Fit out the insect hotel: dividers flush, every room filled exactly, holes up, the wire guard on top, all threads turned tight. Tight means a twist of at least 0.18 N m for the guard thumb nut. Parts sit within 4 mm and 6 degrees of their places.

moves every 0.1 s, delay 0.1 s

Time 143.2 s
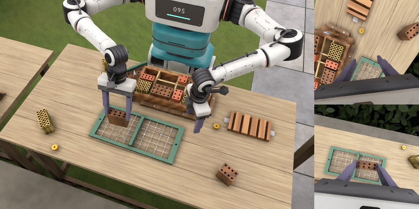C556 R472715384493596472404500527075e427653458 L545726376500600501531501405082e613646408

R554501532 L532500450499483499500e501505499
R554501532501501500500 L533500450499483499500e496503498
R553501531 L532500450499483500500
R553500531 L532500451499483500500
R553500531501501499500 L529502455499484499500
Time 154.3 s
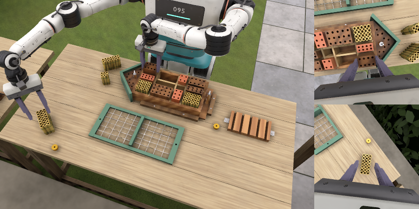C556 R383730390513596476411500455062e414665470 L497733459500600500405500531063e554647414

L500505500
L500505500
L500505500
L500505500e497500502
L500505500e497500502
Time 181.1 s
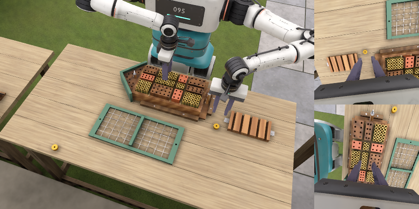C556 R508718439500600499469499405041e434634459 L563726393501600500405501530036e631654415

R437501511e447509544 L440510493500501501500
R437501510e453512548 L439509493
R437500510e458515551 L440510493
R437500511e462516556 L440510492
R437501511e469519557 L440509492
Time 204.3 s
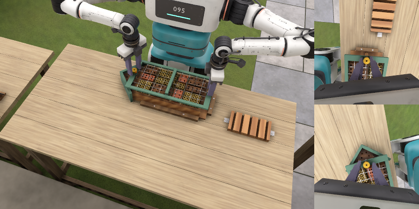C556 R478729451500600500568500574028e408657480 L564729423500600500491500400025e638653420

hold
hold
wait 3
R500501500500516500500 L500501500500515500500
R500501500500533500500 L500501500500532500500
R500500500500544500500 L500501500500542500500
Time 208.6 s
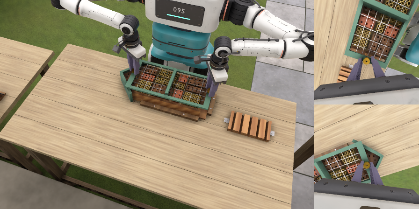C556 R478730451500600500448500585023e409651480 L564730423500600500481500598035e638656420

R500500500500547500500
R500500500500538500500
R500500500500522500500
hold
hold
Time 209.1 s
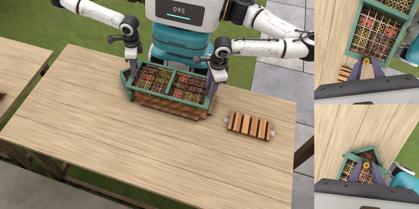C556 R478730451500600500502500600035e409650480 L564730423500600500481500598035e638656420

hold
hold
R500500500500484500500e502498499 L500500499500484500500
R500500500500466500500 L500500499500466500500
R500500500500455500500 L500500500500455500500
R500501500500449500500 L500500500500449500500e501495501
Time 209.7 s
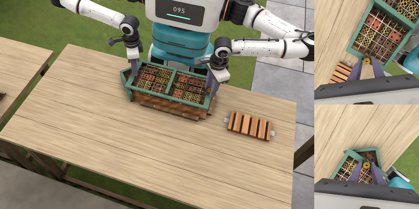C556 R478730451500600500468500595035e409650480 L564730423500600500449500586035e638656420

R500500500500446500500e499502500 L500500500500446500500
R500500500500445500500 L500499500500445500500
R500500500500445500500 L500500500500445500500
R500500500500445500500e499503500 L500500500500445500500
R500500500500445500500 L500500500500445500500
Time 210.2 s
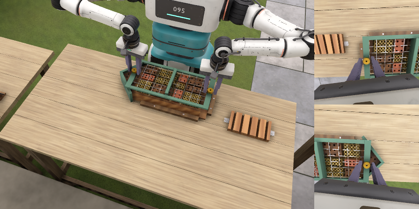C556 R478730451500600500402500520035e409652480 L564730423500600500400500499035e638655420

R500500500500445500500e498501501 L500500500500445500500
R500500500500445500500 L500500500500445500500
R500500500500445500500 L500500501500445500500e498496500
R500500500500445499500 L500500500500445500500
R500500500500446499500e500501501 L500500500500445500500
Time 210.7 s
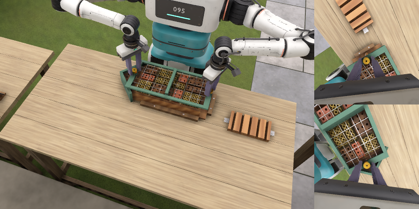C556 R478730451500600500435500424035e409654480 L564730423500600500452500412035e638654420

R500501500500446500500 L500500500500445500500
R500500500500445500500 L500500500500446500500e500496500
R500500500500445500500 L500500500501446500500
R500500500500445500500 L500500500501445500500
R500500500500445500500e501502499 L500500500500445500500
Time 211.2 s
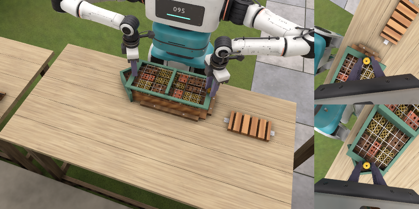C556 R478730451500600500534500406035e408655480 L564730423500600500552500415035e638653420

R500500500500445500500 L500500500500445500500
R500500500500445500500 L500500500500445500500e498497500
R500500500500446500500 L500500500500445500500
R500500500500446500500e500499500 L500500500500445500500
R500500500500445500500 L500500500500445500500
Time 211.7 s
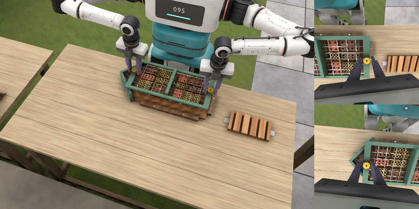C556 R478730451500600500599500483035e408656480 L564730423500600500600500504035e638653420

R500500500500445500500 L500500500500445500500e499496500
R500500500500446500477 L500500500500446500477
R500500500500452500500 L500500500500452500500
R500500500500461500500 L500500500500462501500
R499500499499478500500 L500500500500478501500
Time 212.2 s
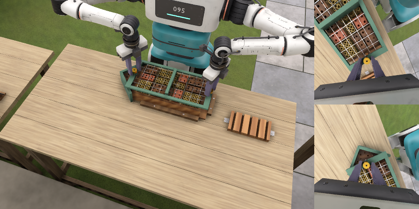C556 R478730451500600500569500572028e408658479 L564730423500600500552500585035e638652420

R500500500500493500500
L500500500500499500500
R500500500500500500500
hold
hold
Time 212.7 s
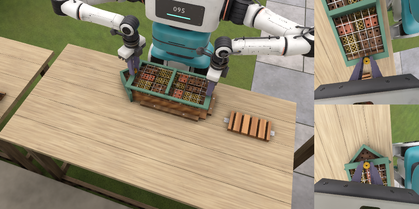C556 R478730451500600500559500581024e408658480 L564730423500600500541500591025e638652420

hold
R500500500500517500500e501495500 L500500500500516500500e497497500
R500500500500534500500 L500500500500534500500
R500500500500545500500 L500500500500545500500
R500500500500552500500 L500500500500552500500
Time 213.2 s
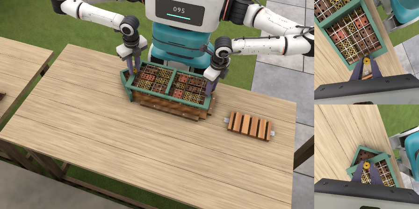C556 R478730451500600500588500547024e408657480 L564730423500600500576500565025e638652420

R500500500500554500500e501496499 L500500500499555500500e498500500
R500500500500554500500 L499500500499555500500
R500500500500555500500 L499500500500554500500
R500500500500555500500e501497499 L499500500500554500500e500501500
R500500500500555500500 L499500500500555500500
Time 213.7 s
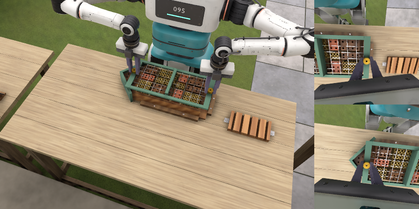C556 R478730451500600500585500447024e408656480 L564730423500600500594500467025e638653420

R500500500500555500500 L499500500500555500500
R500500500500555500500e501497500 L499500500500555500500e499500499
R500500500500555500500 L499500500500555500500
R500500500500555500500 L499500500500555500500
R500500500500555500500e501496500 L499500500500555500500
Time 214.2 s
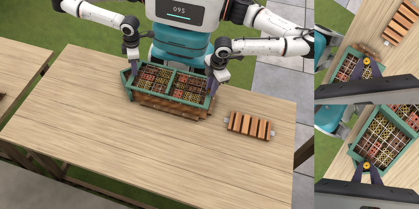C556 R478730451500600500495500400024e409655479 L564730423500600500517500401025e638654420

R500500500500555500500 L499500500500555500500e501499500
R500500500500555500500 L499500500500555500500
R500500500500555500500 L499500500500555500500
R500500500500555500500e499498501 L499500500500555501500
R500500500499555500500 L499500500500555500500
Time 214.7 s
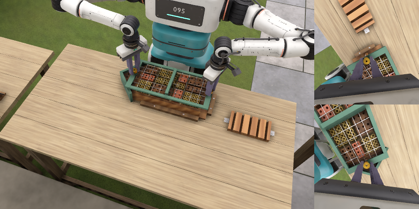C556 R478730451500600501411500455024e409653480 L564730423500600500422500437025e638655420

R500500500499555500500e500495501 L499500500500555500500e499500500
R500500500500555500500 L499500500500555500500
R500500500500555500500 L499500500500555500500
R500500500500555500500e500496500 L499500500501555500500e500500500
R500500500500555500500 L499500500501554500500
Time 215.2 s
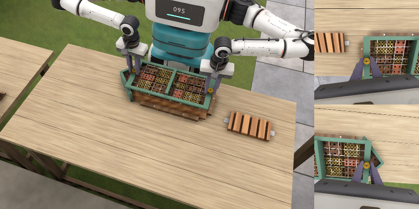C556 R478730451500600500417500556024e409651480 L564730423500600500407500537025e638655420

R500500500500555500500 L499500500500554500500
R500500500500554500511e501496500 L499500500500554501510
R500500500500548500500 L500500500500548501500
R500500500500539500500 L500500500500539500500e499499500
R500500500500522500500 L500500500500523500500
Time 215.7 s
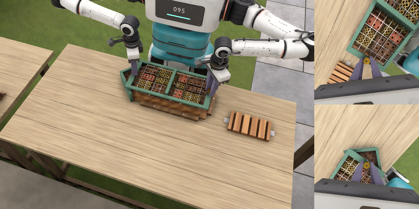C556 R478730451500600500496500600035e409650480 L564730423500600500474500597035e638656420

R500500500500507500500
hold
hold
hold
hold
R500500500500483500500 L500500500500483500500
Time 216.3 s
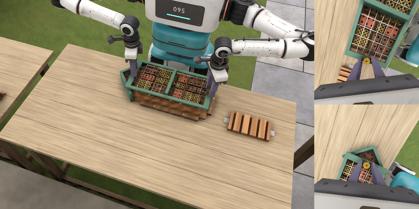C556 R478730451500600500503500600035e409650480 L564730423500600500480500598035e639656420

R500500500500466500500 L500500500500466500500
R500500500500455500500e498502501 L500500500500455500500
R500500500500449500500 L500500500500449500500e499496500
R500500500500446500500 L500500500500446500500
R500500500500445500500 L500500500500445500500
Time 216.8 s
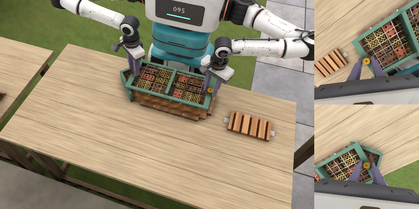C556 R478730451500600500426500567035e409651480 L564730423500600500413500549035e638656420

R500500500500445500500e499501501 L500500500500445500500e499498500
R500500500500445500500 L500500500500445500500
R500500500500445500500 L500500500500445500500
R500500500500445499500e499502500 L500500500500445500500e499497501
R500500500500445500500 L500500500500445500500
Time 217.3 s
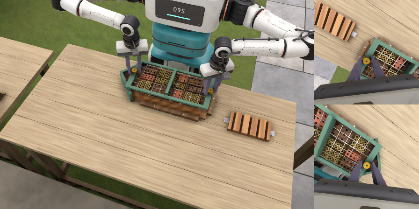C556 R478730451500600500405500468035e409653480 L564730423500600500415500448035e638655420

R500500500500445500500 L500500500500445500500
R500500500500445500500 L500500500500445500500
R500500500500445500500e500501500 L500500500500445500500e500497500
R500500500500445500500 L500500500500446500500
R500500500500445500500 L500500500500446500500
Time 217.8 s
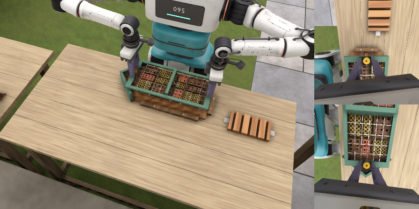C556 R478730451500600500482500402035e409654480 L564730423500600500503500400035e638654420

R500500500500445500500 L500500500500445500500e499497500
R500500500500445500500e499500501 L500500500500445500500
R500500500500446500500 L500500500500445500500
R500500500500446500500 L500500500500445501500
R500500500500445500500 L500500500500445501500e502497502
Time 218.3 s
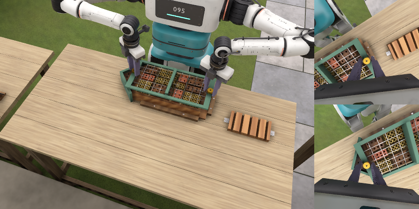C556 R478730451500600500576500436035e408656480 L564730423500600499589500454035e638653420

R500500500500445501500e501500498 L500500500501445500500
R500500500500445501500 L500500501501445500500
R500500500500445500500 L500500500500445500500
R500500500500445500500e499501501 L500500500500445500500
R500500500500446500477 L500500500500446500477
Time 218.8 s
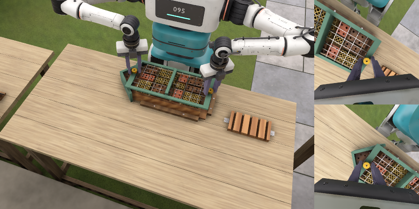C556 R478730451500600500594500535035e408657480 L564730423500600500583500555035e638652420

R500500500500452500500 L500500500500452500500
R500500500500461500500 L500500500500462500500e499497500
R500500500500478500500 L500500500500478500500
R500500500500493500500
hold
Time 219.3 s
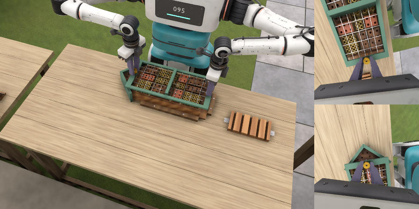C556 R478730451500600500559500581025e408658480 L564730423500600500540500592025e638651420

L500500500500500500500
hold
hold
R500500500500516500500 L500500500500517500500
R500500500500534500500e502497499 L500500500500534500500
R500501500500545500500 L500500500500545500500
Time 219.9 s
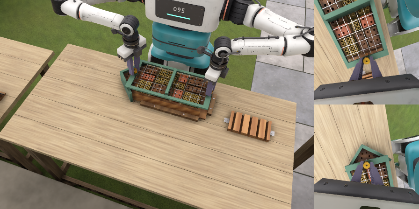C556 R478730451500600500577500563025e408657480 L564730423500600500562500578025e638652420

R500501500500549500500 L500500500500549500500e500500500
R500501500500539500500 L500500500500539500500
R500501500500525500500 L499500500500525500500
R500501500500519500500 L499500500500519500500
R500501500500518500500 L499500500500518500500
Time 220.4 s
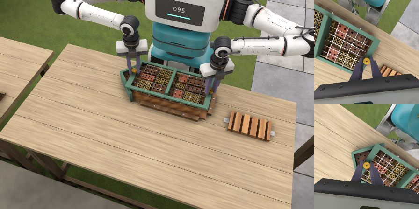C556 R478730451500600500600500503025e408657480 L564730423500600500597500525025e638653420

R500501500500518500500e502495499 L499500500500518500500
R500501500500521500500 L499500500500521500500
R500501500500534500500 L499500500500534500500e501499500
R500501500500547500500 L499500500500547500500
R500501500500553500500 L499500500500553500500
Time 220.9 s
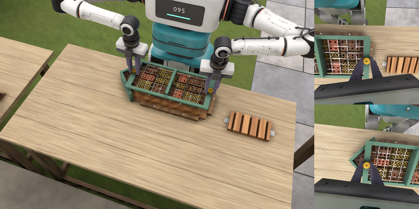C556 R478730451500600500585500447025e408655480 L564730423500600500594500467025e638653420

R500501500500552500500 L499500500500552500500e500500500
R500501500500540500500 L499500500500540500500
R500501500500526500500 L499500500500526500500
R500501500500519500500e500497500 L499500500500519500500
R500501500500518500500 L499500500500518500500
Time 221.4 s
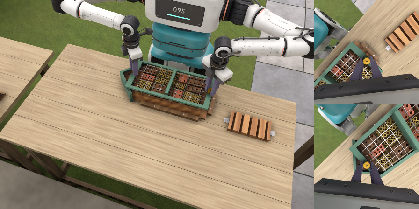C556 R478730451500600500533500405025e409655480 L564730423500600500552500415025e638654420

R500501500500518500500 L499500500500518500500
R500501500500518500500 L499500500500518500500
R501501500500518500500 L499500500500518500500
R501501500500518500500 L499500500500518500500
R501501500500518499500 L499500500500518500500
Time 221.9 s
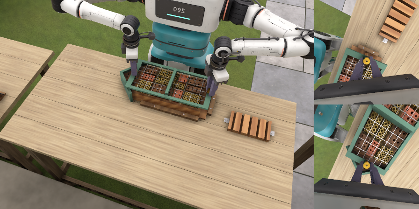C556 R478730451499600500498500400025e409655479 L564730423500600500519500402025e638654420

R500501500500518499500 L499500500500518500500e501497500
R500501500500518500500 L499500500500518500500
R500501500500521500500e502496499 L499500500500521500500
R501501500500534500500 L499500500500534500500
R501501500500545500500 L499500500500545500500
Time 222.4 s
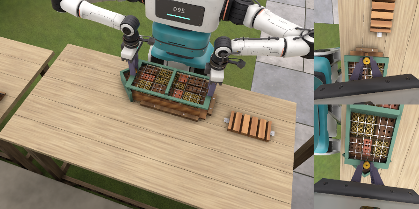C556 R478730451500600500454500411025e409654480 L564730423500600500474500404025e638654420

R501501500500538499500 L499500500501538500500
R501500500500525499500 L499500500501525501500
R500500500500519500500 L499500500500519501500e499498501
R501500500500518500500 L499500500500518500500
R500500500500518500500 L499500500500518500500
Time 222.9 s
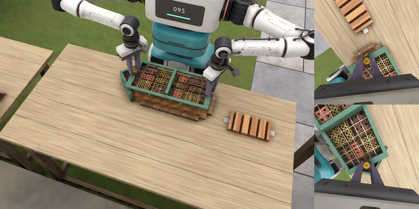C556 R478730451500600500415500447025e409654480 L564730423500600500429500430025e638654420

R500501500500520500500e501496500 L499500500500520500500
R501501500500534500500 L499500500500534500500
R501501500500545500500 L499500500500545500500
R500501500500538500500 L499500500500538500500e501498500
R500501500500525500500 L499500500500525500500
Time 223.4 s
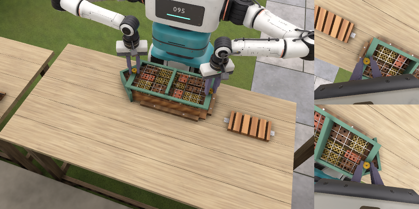C556 R478730451500600500400500506025e409652480 L564730423500600500401500485025e638655420

R500501500500519500500 L499500500500519500500
R500500500500518500500 L499500500500518500500
R500500500500518500500 L499500500500518500500
R500500500500521500500e501496500 L499500500500521500500
R500501500500534500500 L499500500500534500500
